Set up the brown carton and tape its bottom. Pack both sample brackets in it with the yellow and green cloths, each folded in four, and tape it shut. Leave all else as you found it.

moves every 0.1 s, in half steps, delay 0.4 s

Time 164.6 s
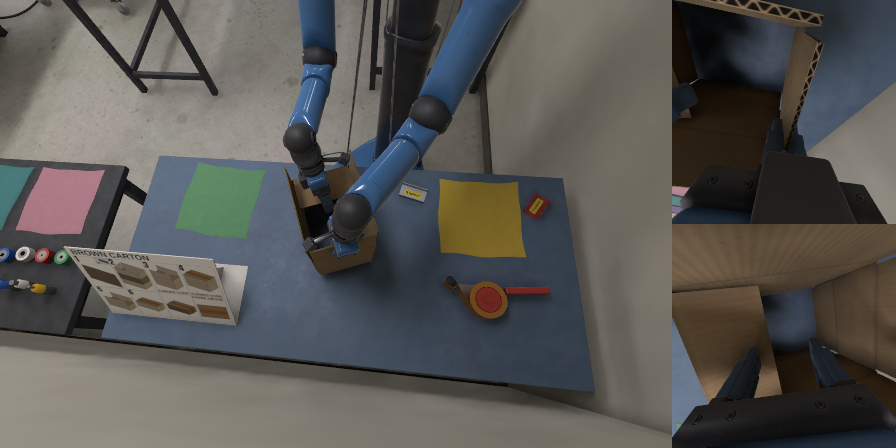C569 R480719348522594473524468408065e477678442 L487709307480598494526499403007e545662375

R500506500499498498500
hold
R498504501500500500500
hold
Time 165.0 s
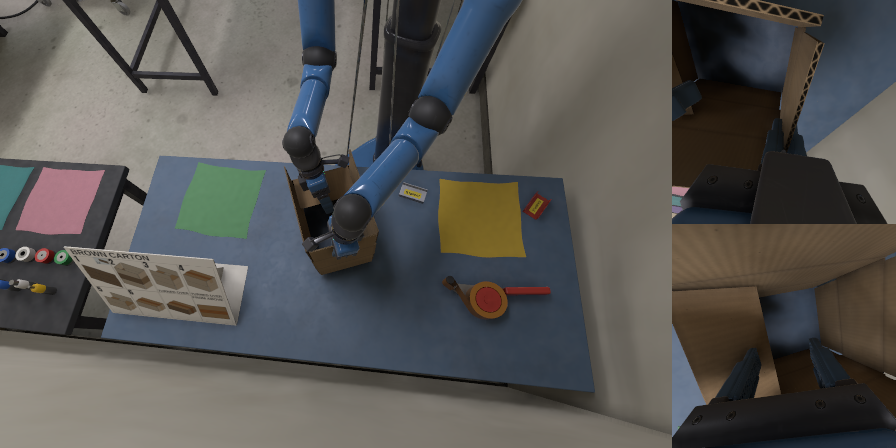C569 R480721348522594474524469408065e477678441 L487709307480598494526499403007e545662375

hold
R500500500
R500496500498500501500
R500494500496500500500
R500492500496502500500
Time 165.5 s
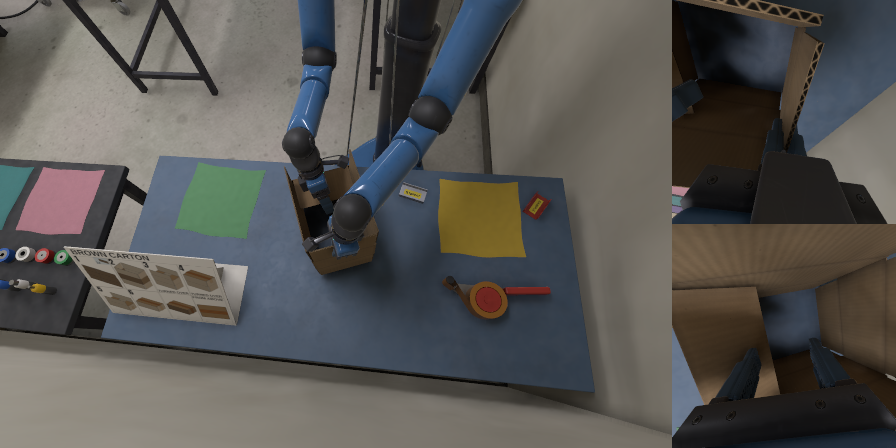C569 R480721348523594475524469408065e477678441 L487709307480598494526499403007e545662375

R500490500496502502500
R502490499
R502492499496500502500
R500490500
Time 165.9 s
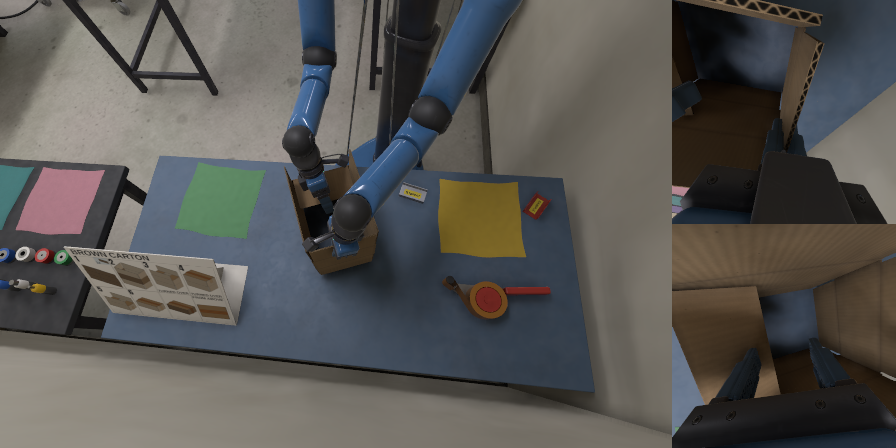C569 R480720347522594473524468408065e477678442 L487709307480598494526499403007e545662375

R500490500496502502500
R500490500496502502500
R501490502496502502500
R501488502
